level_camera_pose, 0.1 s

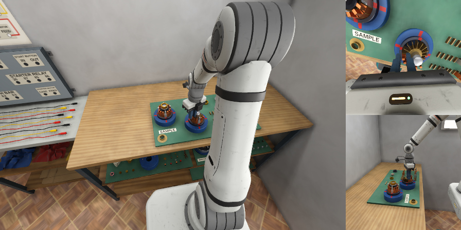R 104 572 509, 0 100 0, 83 0 55, 14. Base. Camera 680, 0 74 67, 100 0 0
R526643377500600500583500555014 B500500500

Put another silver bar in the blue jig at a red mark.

R526641377
